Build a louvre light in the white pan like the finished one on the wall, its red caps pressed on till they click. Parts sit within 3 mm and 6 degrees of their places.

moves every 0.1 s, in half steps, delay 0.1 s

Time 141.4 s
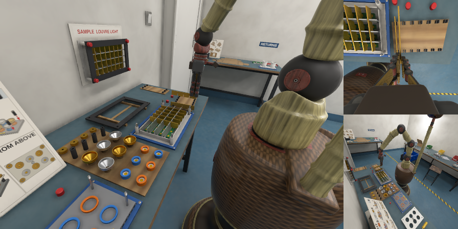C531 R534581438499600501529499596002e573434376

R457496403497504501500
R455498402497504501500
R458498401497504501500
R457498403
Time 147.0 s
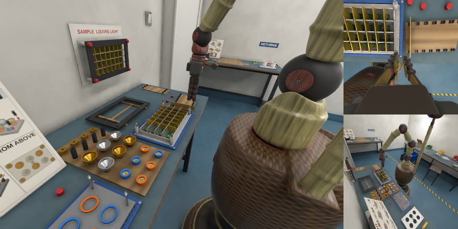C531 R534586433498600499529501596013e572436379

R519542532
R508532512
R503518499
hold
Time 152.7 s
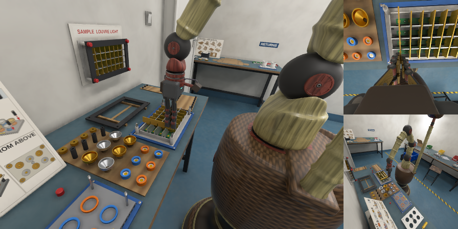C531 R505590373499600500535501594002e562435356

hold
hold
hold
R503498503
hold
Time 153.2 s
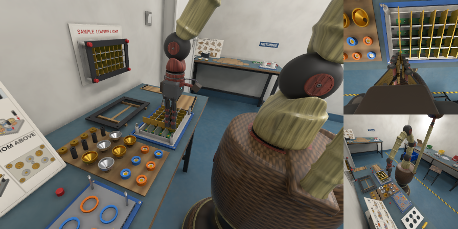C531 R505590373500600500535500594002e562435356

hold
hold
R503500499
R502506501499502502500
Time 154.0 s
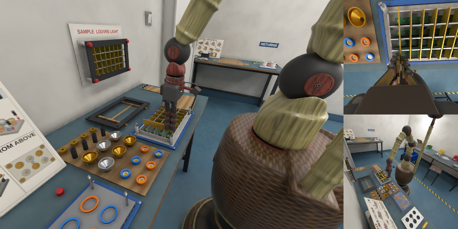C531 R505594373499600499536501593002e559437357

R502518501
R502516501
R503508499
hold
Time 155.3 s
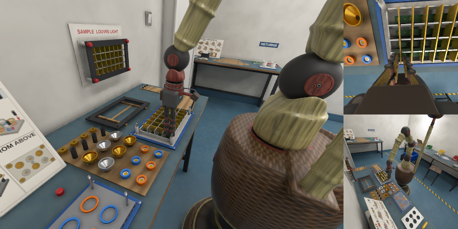C531 R505598373499600499536501593013e556439358

R502482501
R501464503500498500529
R499442506500496500500
R493428510500490500500
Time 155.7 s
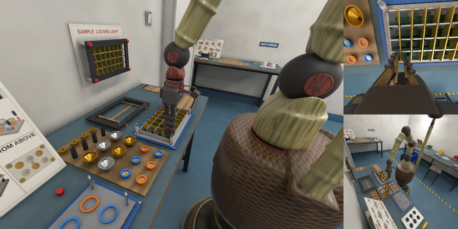C531 R505593373499600499535501594013e561435356

R482444521500478500500
R470470533500468500500
R464490539500464500500
R464496539500462500500
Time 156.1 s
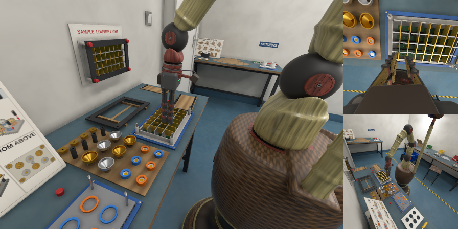C531 R500584378499600499518501598033e562434357

R466498538502462501500
R466498538502462501500
R466498538500462500500
R464498537500462500500
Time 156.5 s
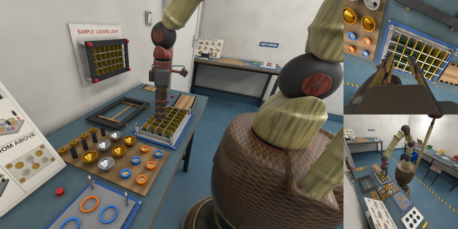C531 R492584386499600499489501599042e555436362

R464496537502462501500
R464496537501462503500
R466496538501462503500
R466498538502462501500
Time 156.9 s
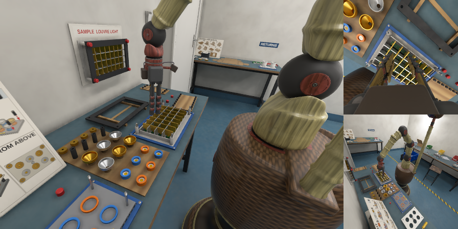C531 R483584394499600499461501592042e549439366

R466498538502462501500
R466498538500462500500
R466496538500462500500
R464496537501464503500
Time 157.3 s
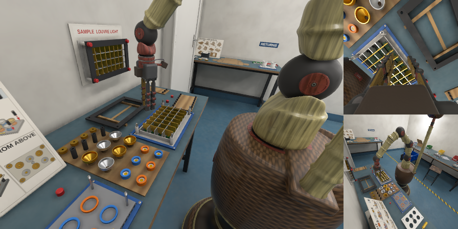C531 R476584402500600499436501577042e543443371

R466496538501464503500
R466498538500462500500
R464498537500462500500
R465504535501464503500
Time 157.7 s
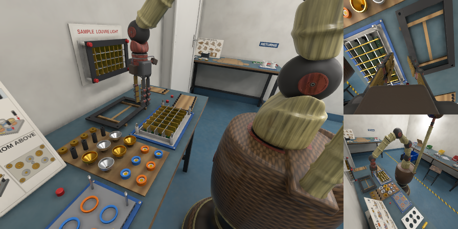C531 R467584410500600499417501556042e537447375

R471524531501468503500
R478546525502474501500
R488550517502484501500
R497536507
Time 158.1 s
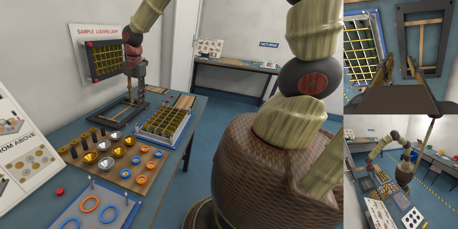C531 R461591417500600500407500536042e531454380

R502516501
hold
R503496499
hold
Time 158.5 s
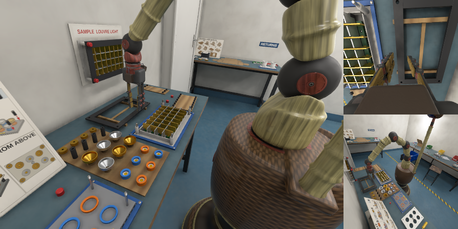C531 R461595417500600500407500535042e530455380

hold
R503504499
R503512499
R503522499
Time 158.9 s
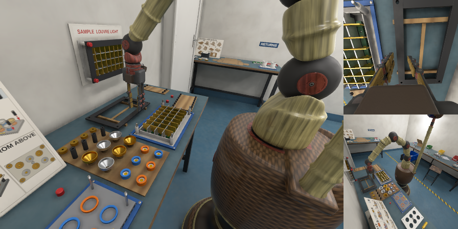C531 R461596417500600500407500536042e529456381

R502526501
R502524501
R502516501
R503506499
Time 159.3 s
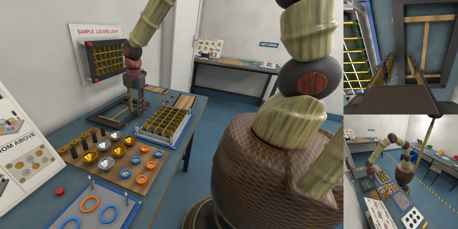C531 R461602417500600500407500536042e527459382

hold
hold
R502496501500498500460
R502496501500498500460
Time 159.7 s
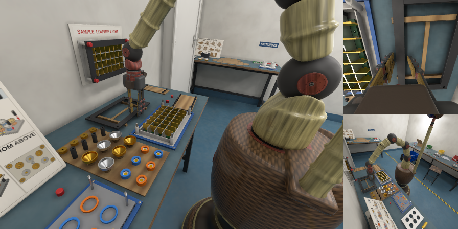C531 R461602417500600500406500535042e527459382

R502496501500500500460
hold
R504498502499500502460
hold
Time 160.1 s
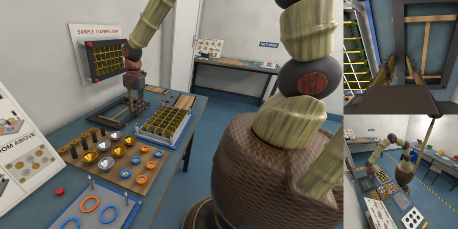C531 R461602417499600500406499535026e527459382

R502496501500500500500
hold
hold
hold
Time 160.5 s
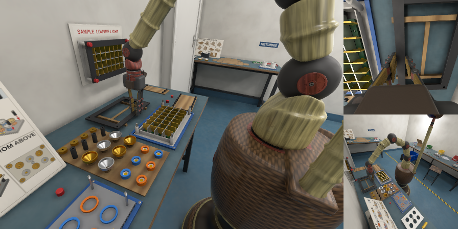C531 R461602417499600500406499535025e527459382

R503494499
R503484499
R502468501
R502446501
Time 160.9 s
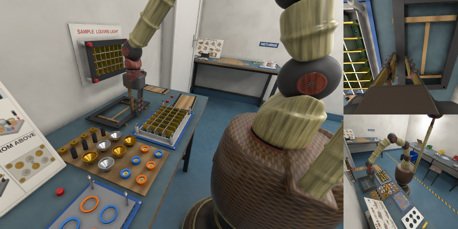C531 R461600417500600500406500535025e528457381

R507428499
R527420492
R552424486
R578450475
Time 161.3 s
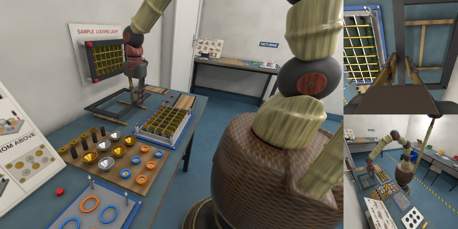C531 R466585415499600500406499535025e537447377

R593476471
R603494468
R600496469
R601498468
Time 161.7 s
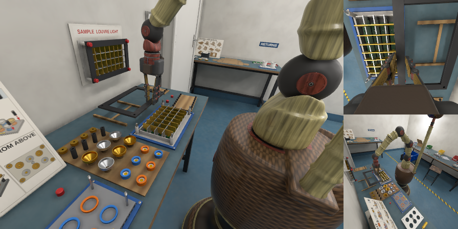C531 R487582408499600500406499535025e552439371

R601496468
R603496468
R599496469
R592504470
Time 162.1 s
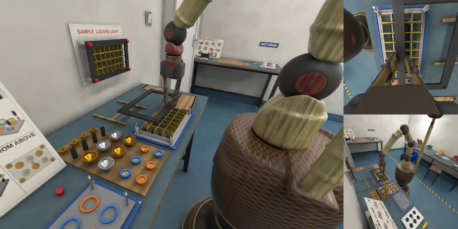C531 R508582401499600500406499535025e566433364

R578514475
R548522486
R519524495
R504516500
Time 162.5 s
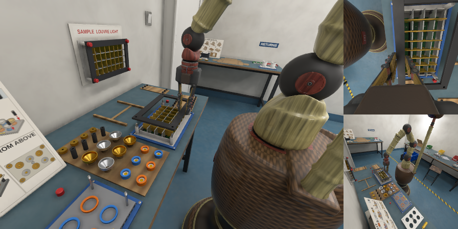C531 R519587398500600500406500535025e570433363

hold
hold
hold
hold
